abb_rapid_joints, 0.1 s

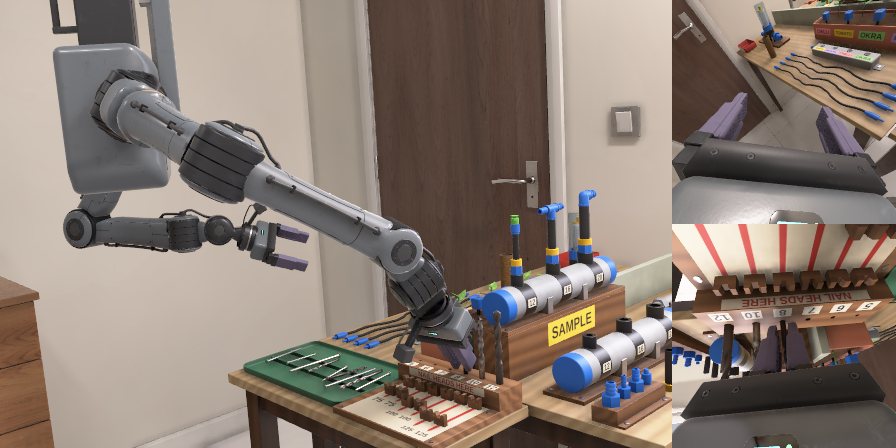R joints 56 66 -87 79 -27 9 62, 557 -413 852, 47 37 -80, -63 78 0, 13. L joints -37 18 -29 134 34 -21 143, 375 181 957, 94 -1 -35, -19 -85 -50, 94. Torso joints 480. Base. Camera 143 -1583 1294, 18 97 -15, 98 -19 -7
T_ROB_R: MoveAbsJ [55.8,66.0,-87.1,79.5,-26.8,9.5,62.4], vmax, fine, tool0;
T_ROB_R: g_MoveTo 13.5;
T_ROB_L: MoveAbsJ [-37.1,18.5,-28.6,133.6,34.5,-20.6,143.0], vmax, fine, tool0;
T_ROB_L: g_MoveTo 94.0;
Set_torso [480.0];
Set_base [0.0,0.0,0.0];

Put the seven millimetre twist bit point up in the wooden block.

! wait
